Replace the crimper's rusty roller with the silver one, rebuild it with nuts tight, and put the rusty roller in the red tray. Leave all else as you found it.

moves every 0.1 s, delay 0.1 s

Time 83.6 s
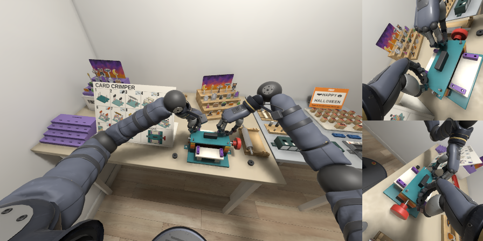C542 R552602343500600500402500478019t516529625i524563625m505563625r490540558l478540553e600579285 L515602348500600500448500415019t514470624i524436625m505437624r490460558l478460553e433592320

R500501500500504499500t499497500i500503500m500504500e507495497 L501500500500503500500t501503500i500496500m500496500
R500500500500534499500t499497500i500504500m500504500e526504479 L501500500500533500500t501503500
R501500499500552500500i500502500m500502500 L500499500500552500500i500499500
R501500499500557500500t500498500i500501500m500501500r500500502l500500502e527518467 L499499500500557500500t500502500m500499500r500500502l501500502
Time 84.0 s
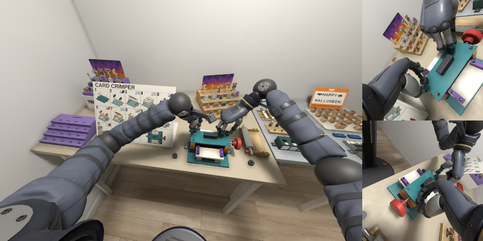C542 R552602343501600500400501499027t515526625i524567625m505567624r490540559l478540553e608581278 L515602348499600499432499427026t514474624i524432625m505433624r490460559l478461553e427590319

R500500499500557500500i500501500m500502500l500499504 L499499500500556499500i500499500m500498500l501500504
R499500500500556501500m501502501r499501504e507521480 L500499501500556498500t501502500r500500502
R499500500500556501500t500506500i500496501m501497501r500500506l501499504e496523490 L500499501500556499500t501495500i500504500m501503501r500500505l500500504e520494508
R500500500500556500500t500506500i500496501r500500505 L500499500500556499500t501495500i500504500m501503501
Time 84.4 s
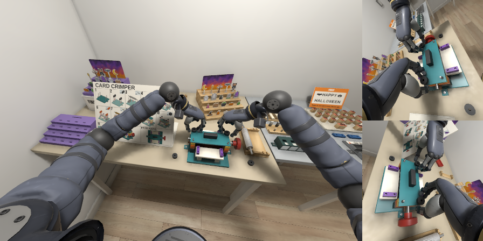C542 R552602343500600500434501575029t515525625i524568625m506569625r490540562l478539557e612589270 L515602348499600500400499503029t514476624i524431625m506431625r490460562l479461557e429587322

R501499500500551500500i500496500m500495500 L501500500500551499500i500504500m501504500
R500499500501531500500t501506498i499499499m500499499r499500500 L501499500500531499500t500497499i500501500m500501499
R499500500500505500500t501502500i500499500m500499500r499500500 L500500500500505500500t501489497i499503499m500504498r500499498l500500498
R499501500499476499500t501503500i500499500 L499500500500476501500t501481494i499507498m499507497r500500497
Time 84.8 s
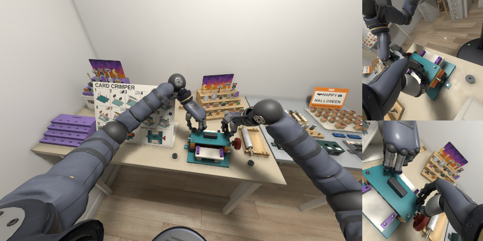C542 R552602343500600501486499599021t514528624i524564625m506564625r490540566l479539559e610591271 L515602348500600499418501558021t515472624i524436625m507435625r490460566l479461559e437584324

R499501500499454499500t501509498i500496499m500496499 L500500499500454501500t501483495r500500497l501500497
R500500500500445500500t502518494i499492497m500492496r501500497l500500498 L500500499501445500500t503483495i499508498r500500497
R501500501500443501500m500493497l501500497e496493509 L501500499501443500500t504479493i499509497m500507497r500500497l501499498
R501499501500443501500t499511497i499497499m500496498r500500497 L501500499500443499500i499510497m500508497r500500497l501499498
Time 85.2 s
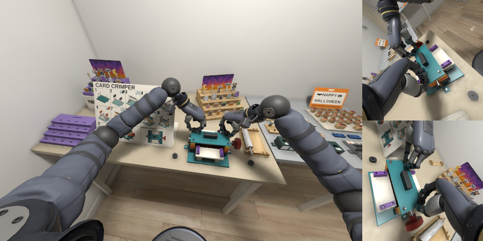C542 R552602343501600500427501569017t517530624i524562625m507563625r490540564l479539558e611588271 L515602349499600500400499494017t514469624i523437625m506437624r490460562l479461556e425588320

R501499501500443501500t498509498m499496499r500500498l501500498 L501500500500444499500t504482493i499508497m500507497l500500498
R500499501500442501500t499504499i500498499m500498499r499500500l500501500 L501500500500443500500t502492498i499503499m500503499r500499500l500501500
R500499501500442500500t499500500i501500500m501500500r500500501l499500501e471476534 L501499500501443500500t500501500i500499500m500499500r500500502l500501502
R500499501500460500500t500498500i500501500m500502500e481476524 L501499500501460500500t500502500i500498500m500498500
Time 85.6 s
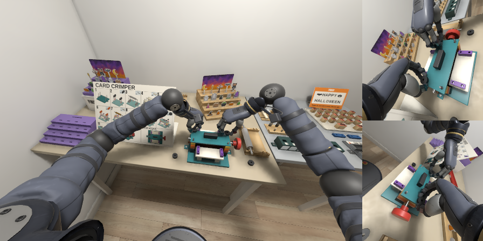C542 R552602343500600500400500490019t518530624i524563625m506563625r490540562l479539556e602581284 L515602348500600499439499421018t513470623i524436625m506437624r491460560l479461555e430590321

Rt499497500i500503500m500503500 L501499500501485500500t501503500i500496500m500497500
R500499500499516500500t499496500i500504500m500504500 L501500500500517501500m500497500
R500500499499543500500 L500500499500544501500t501501500
R500500499500556500500i500502500m500502500r500500501l501500501 L499500500500555501500
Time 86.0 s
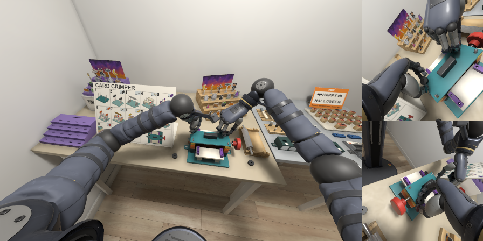C542 R552602343501600500401501486027t517526625i524567625m507567625r490540563l478539557e605581281 L515602348500600499442500419025t513473624i524433625m506434624r491460562l479461556e427589320

R500500499501557500500t499499500i499501500r500500502l501500502e525517469 L499500500500557500500t501502500i500499500m500499500r500500501l500500501
R500500500500556500500i499501500m500501500 L500499501500557499500i500498501m500498501r500500502l500500502e500496502
R499500500500556501500t498502500m499500501r500500502e502521484 L500499501500557499500t501501501r499500504l500500503
R499500500500556501500t498506500i500497501m499496501l500500501e492524493 L500499501500557499500t501497500i500504500m500503501
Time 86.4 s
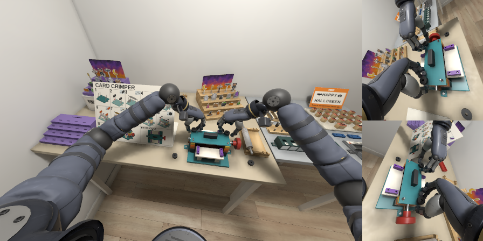C542 R553602343501600500425501566029t516524625i523568625m507569625r490540565l479539559e612588270 L515602348499600500400499491028t514475624i524431625m506432624r491460563l479461558e427586321

R500500500500557500500m500495500 L500500501500556499500t501496501
R500499500500544500500i500495500 L500500500500543499500t501495500i500505500m500504500r500500501
R499499500501521500500t501506499i500498499m500498499r500500499 L500499500500521500500t500495499i500502499m500501499
R499500500t502503500i500498500m500499500r500501500 Lt501486496i499505499m500504498r500499498l500499498
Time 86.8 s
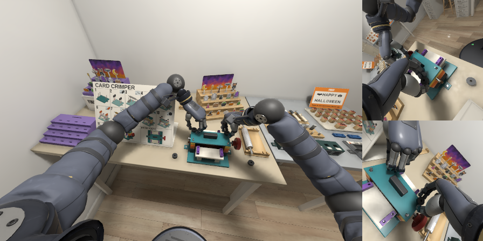C542 R552602343499600501485499599022t513527625i524564626m507564625r490540566l479539560e608592271 L515602348500600500418500557022t515472625i524436625m506436625r490460566l479461559e437582325

Rt502504499 Lt502479493i499508497m500507497r500500497l501500497
R499500500499500500500t503504499i500499500 L500500499500500500500i499509497m500507497r500500497l501499497
Lt502478492i499510497m500507497r500500497l501499498
R499500500t503505499 Lr500500497l501500498
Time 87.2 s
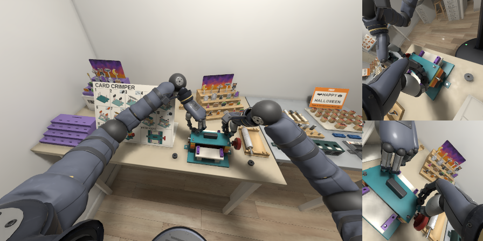C542 R552601343500600501488499599021t513527625i524563626m506564625r490541566l479539560e608592271 L515602348500600500419500559017t515470624i524437625m506438623r490460563l479460556e437582325

R499501500499486500500t503506499 L500500499500486500500t503477492i498511497m499509497r500500497l500500498
R499501500499462499500t504506499 L500500499500463500500r500500497l500500498
R499501500499447499500t504507499 L501500499501447500500r500499497l500500498
R500500500499443500500 L501500499500443500500t503478492m500507497l500499498
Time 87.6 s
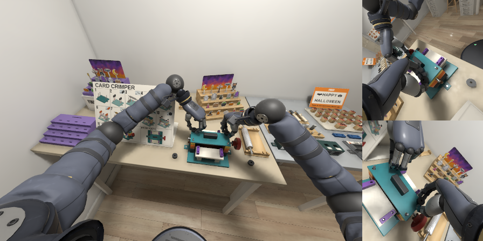C542 R552602343501600500453500588020t516529625i524564626m506564625r490541566l479539560e611590270 L515602348499600500404499526017t514470624i523437625m506438624r490460559l479460554e428585322

R501500501499443501500 L500500499500443500500t503481494i499508497m500505498r500499498l500499498e487517489
R500500501500443501500t498506499e483491522 L501500500500443500500t504484495i499507498m500504499r500499498e501519492
R500500500500443501500t497499499i500506500m500506500 L501500500501442499500t503490498i499504499m500503499r500500499
R500500500500442500500t496497498m500507499 L501500500501441500500t501498500i500501500m500501500r500500501l500500501
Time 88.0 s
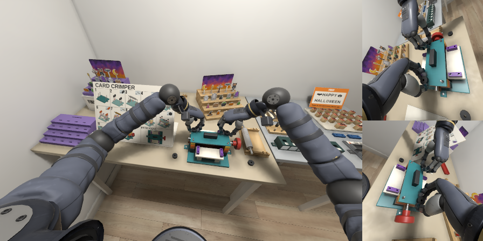C542 R552602343501600500402501522020t519530625i524564626m506565626r490541566l479539560e605585279 L515602348499600499417499445017t514470624i524437625m506438624r490459557l478459552e427591319

R500500501500450500500t496496498e477473529 L501500500501450500500t500501500i500499500m500499500
R500500501499473500500t496497499m500501500 L501500500501472500500t500502500i500498500m500498500r500500501
R500499500500501500500t498497501 L500500499500500500500t501502500i500496500m500497500
R500500499500531499500t500498501 L500500499500531500500t501503500i500496500m500496500
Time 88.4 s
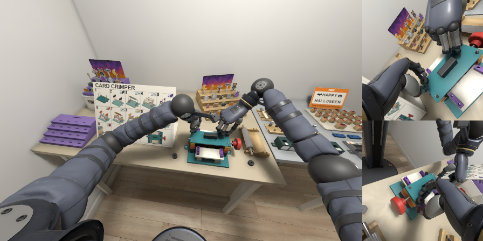C542 R552602343500600500405500467030t514526623i524570626m506570625r490541566l479539560e600579285 L515602348500600500459500409022t513473624i524435625m506436624r490459558l478459553e433592320

R501500499500551499500 L500500500500551500500m500498500
R500500499500557500500 L500499500500557500500i500498500m500498500r500500502l500500502
R500500499500557501500 L499499501500557500500t501501500m500498501l501503503
R500500500500556501500e513515478 L499499501500556499500i500499500m500498501r500501506l501502503e506494505
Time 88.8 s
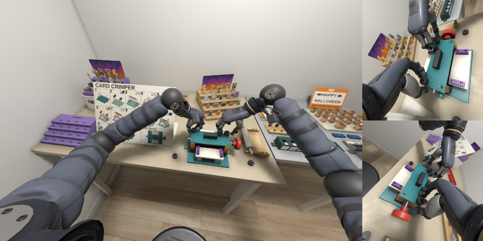C542 R552602343501600500408501539031t515524624i524570626m506570625r490541566l479539560e612585273 L515602348499600500408499460028t514475624i524432625m506433624r490459559l478459554e425589320

R500500500500556500500t500504500i500494500m500495500 L500499501500556499500t501494500i500503501m501503501r500501507l501501505
R500500500500556500500e496510498 L500500501500556499500t501495500m501504500
R500499500501553500500i500494500m500495500 L500499500500553499500t501495500i500505500m500504500
R499500500501533500500t500503501m500497500 L501499500500533499500t500497499i500502499m500501499r500499500
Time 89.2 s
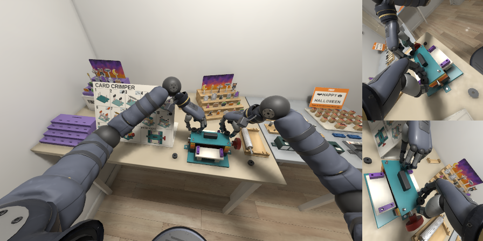C542 R552602343500600500468500595023t515527624i524565626m506566625r490541566l479539560e611590271 L515602348500600500409500542023t515472625i524434626m507435625r490460566l479461559e436584324

R500500500500508500500t501504499i499497499m500498499 L501500500500508500500t500489497i499504498m499504498r500500498l500500499
R500501500499478500500t502514496i499493497m500494497r500500497l500501498 L500501499500478501500t501480494i499507498m499507497r500500497l500500497
R500500500499455500500t502515495l501500497 L500500499500455500500t502481494i499507498r500500497
R500499500500446500500t501515496i499493498m500495498r500500497l501501497 L500500499500445500500t503479493i499508498m500507498r500500497l501499497
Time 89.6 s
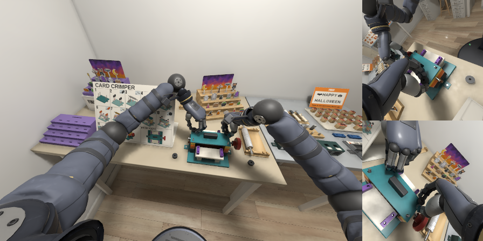C542 R552602343500600500463500593018t515529624i523562625m506562624r490541564l478539558e612589269 L515602348499600500407499537017t514470624i523437625m506438624r490460564l479461557e431586322

R500499500500444500500t501519494i498490497m499493497r500500497l501501497 L501500499500443500500t504478492i499510497m500508497r500500497
R500499500500444500500t502522492i498488496m499492496 L501500499501443500500r500500497l501499498
R500500500500444501500t501520493i499489496m499492497r500500498l500500498 L501500499501443499500m500509497l500500498e500508496
R500499500500442501500t500509498i500495499m500497499r499500500l500499500 L501500499501442499500t502490498i499505499m500504499r499500500l500500499
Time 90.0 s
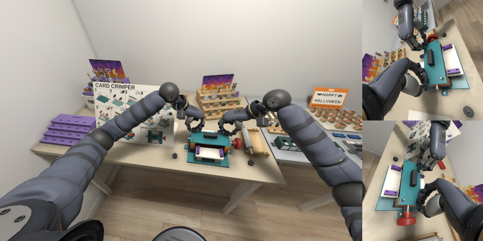C542 R552602343501600499406501535017t515530624i523563625m506561624r490541561l479540555e609584276 L515602348499600500410499456016t514469624i524437625m506438624r491460560l479460554e425589319

R500499500500442500500t500499500i500501500m501501500r500500501l500500501 L502499500500442500500t500501500i500499500m500499500r500500502l500500501
R500499500500458500500t500498500i499502500m501502500 L502499500501458500500t500502500i500498500m500498500
Rt500497500i499503500m500503500e492488510 L501499500501482500500t501502500i500496500m500497500
R500500499500514499500t500497500i500503500m500504500 L501499499501513500500t501502500i500496500m500496500
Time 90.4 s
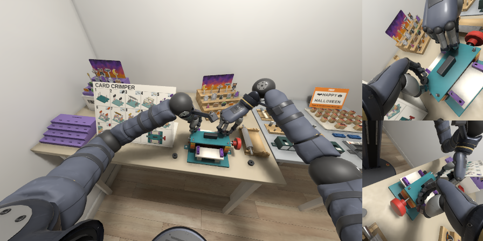C542 R552602343499600500406499467021t516528624i523565625m506563624r490541562l479540556e599578286 L515602348500600500459500409021t512472624i524436625m506436624r491460562l479460555e434591320

R501500499500541499500e529509474 L500500499500541500500
R501501499500555500500t500498500i500502500m500503501r500500502l500500501e531517467 L499500499500554500500t501501500
R500500499500557500500i500502500m500503501l500499502 L500499500500557499500t501502500i500499500m500498500r500500501l500500501
R499500500501556500500l500499503e519514474 L500499501500557499500r500500502l500501502
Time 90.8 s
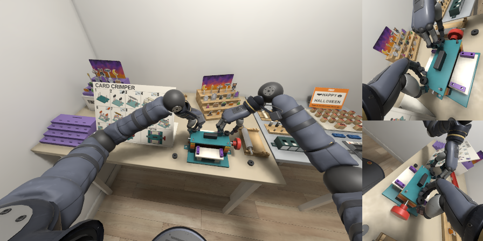C542 R552602343501600499404501527028t515525624i523568625m506567625r491541563l479540556e611583274 L515602348499600500414499448026t514474624i524432625m506433624r491460562l479460555e424588320

R499500500501556500500t500499500r500500502e504522483 L500499501500556499500i500499501m500498501l500501503
R500500500500556501500t500504500i500496500m500496500r500500502l500500502 L500499501500556499500t501495500i500503500m500503501r499500503l500501504
R500500500500557501500e490512502 L500500501500557499500t501495500i500504500
R500500500500546500500i500495500m500496500 L500500500500546499500i500505500m500505500l500500501
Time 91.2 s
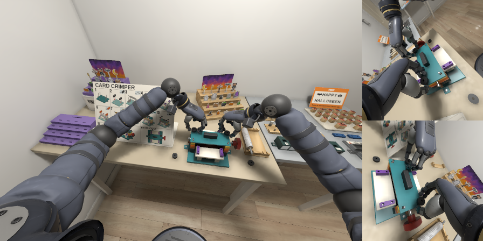C542 R552601343500600500457500590026t515527624i523567625m506567625r491541565l478539559e611590270 L515602348499600500405499531025t515473624i524433625m506433625r490460565l479461559e433583324

R500500500500524500500t500501500i500499500m500500501 L500499499500523499500t500496499i499501500m500501499
Rt501504499i500498499m500499499l500500499 L500500499500506500500t501488497i499504499m500504498r500499498l501499498
Rt501513496i499495498m500495497r499500497l501500497 L500500500t501483495i499506498m500506497r500500497l501500497
Rt502522493i499491497m499490496 Lt502481494i499507498l501500497
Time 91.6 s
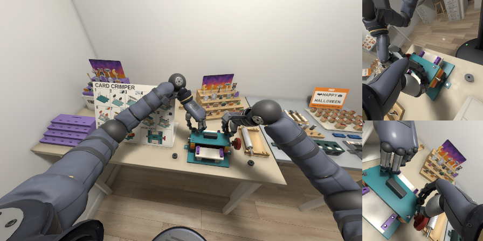C542 R552602343500600500487500599021t515528624i523564625m506564625r490541566l478539559e609591271 L515602348501600500419501559019t515471624i523436625m506437624r490459565l479460558e437582325

Rm499492497r500500497l501501497 Lt502480493i499508497m500506497r500500497
R499499501500491500500t503522492i499491497r500500497l501500498 L501500499500489500500t502478492i499510497m500507497r500500497l501500498
R499499500500473500500t504523492i499489497m500492497l500500498 L501500499500465501500t502477492i498512497m500509497l500500498
R499499500500460500500r500500497l500500498 L501499499501448501500i498511497r500500497l500500498e468515488
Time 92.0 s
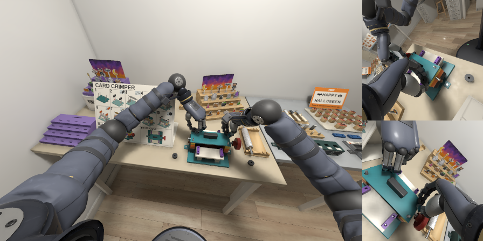C542 R552602343500600500477500597017t514530623i523563624m505561623r490540561l479540555e610591270 L515602348500600499412500547017t515469624i524437625m506438623r490460561l479461555e432584324

R499499500500456500500l500500498 L501500499501443500500l500500498
R499500500500456501500r500501497l500501498 L501500499500443499500t504479493i499509497m499507498r500499497l500499498e486518488
R500500500500456501500t503521493i498490497m500493497l500501498 L501500499500443499500t504482494i499507497m499505498l500499498e500518491
R500499500500456500500t502514496i499494498m500495498r500500499l500500499 L501500500501443500500t502488497i499505499m500504499
